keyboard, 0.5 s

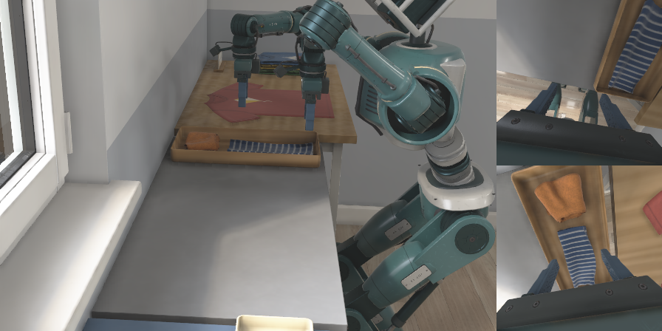R 0 541 1891, 1 100 0, 5 0 100, 79. L 173 540 1698, 0 100 2, 5 -2 100, 80. Base. Camera 1461, 1 37 93, 100 -3 0

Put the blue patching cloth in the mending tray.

R> d4 r12 w10 L> a1 r12 s18
